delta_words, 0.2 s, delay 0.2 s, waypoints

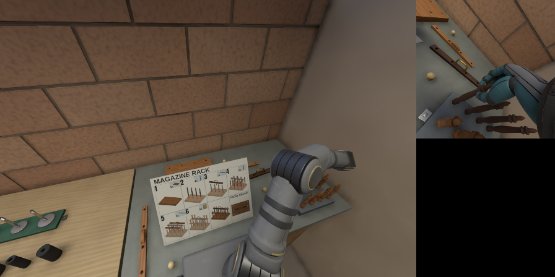R 432 546 452, -1 100 5, -28 -5 96, 12, tips 13 28 104, 20 53 105, 5 51 105. Base. Camera 719, 0 61 79, 100 0 0

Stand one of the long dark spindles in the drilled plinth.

R up 40 close 12t501505498i500497499m500498499 B501500500
